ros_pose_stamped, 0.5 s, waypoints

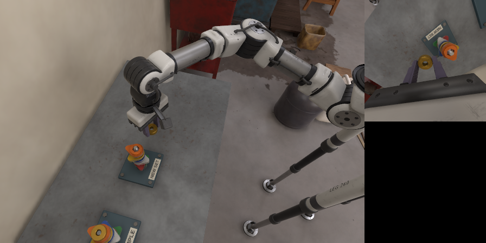R 702 369 192, 0 0 -100, 7 100 0, 35. Base. Camera 448 601 753, 29 -46 -84, -82 -58 4
pose: {position: {x: 0.7015, y: 0.3687, z: 0.1921}, orientation: {x: -0.036, y: -0.999, z: 0.001, w: 0.000}}
gripper: {position: 0.0351}
base: {forward: 0.0000, left: 0.0000, turn_left: 0.000}

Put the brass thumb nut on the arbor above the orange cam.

pose: {position: {x: 0.7107, y: 0.4396, z: 0.1900}, orientation: {x: 0.102, y: -0.995, z: 0.003, w: -0.001}}
gripper: {position: 0.0000}
base: {forward: -0.0002, left: 0.0001, turn_left: 0.000}
